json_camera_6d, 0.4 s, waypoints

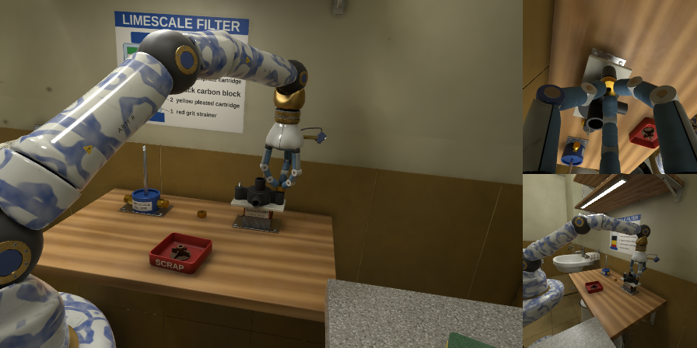R 49 20 865, -7 95 31, -32 27 -91, 11, tips 0 -13 143, 12 6 144, -11 7 144. Base. Camera 414, 7 -95 -32
{"arm": {"position": [0.049, 0.020, 0.865], "rotation": [0.944, 0.165, -0.286, -0.322, 0.269, -0.908], "gripper": 0.011, "thumb": [0.000, -0.013, 0.143], "index": [0.012, 0.006, 0.144], "middle": [-0.011, 0.007, 0.144]}, "base": [0.000, 0.000, 0.000]}

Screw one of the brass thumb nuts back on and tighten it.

{"arm": {"position": [0.049, 0.021, 0.867], "rotation": [0.901, 0.196, -0.386, -0.426, 0.249, -0.870], "gripper": 0.028, "thumb": [0.000, 0.012, 0.126], "index": [-0.023, -0.013, 0.111], "middle": [0.023, -0.014, 0.111]}, "base": [0.000, 0.000, 0.000]}
